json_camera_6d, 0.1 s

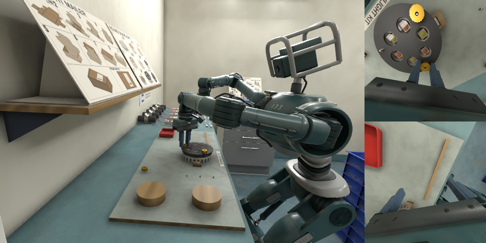R 118 -13 1113, -4 97 24, 89 -8 44, 110. L 11 104 877, -4 97 24, -81 11 -58, 24. Base. Camera 392, 3 -97 -25
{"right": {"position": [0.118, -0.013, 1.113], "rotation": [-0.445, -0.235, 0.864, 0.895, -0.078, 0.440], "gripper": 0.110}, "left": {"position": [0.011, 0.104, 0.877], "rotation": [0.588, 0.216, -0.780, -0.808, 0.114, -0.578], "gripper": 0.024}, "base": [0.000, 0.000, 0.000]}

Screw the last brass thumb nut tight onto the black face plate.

{"right": {"position": [0.118, -0.013, 1.112], "rotation": [-0.445, -0.235, 0.864, 0.895, -0.078, 0.440], "gripper": 0.110}, "left": {"position": [0.011, 0.104, 0.877], "rotation": [0.580, 0.216, -0.785, -0.814, 0.113, -0.570], "gripper": 0.015}, "base": [0.000, 0.000, 0.000]}
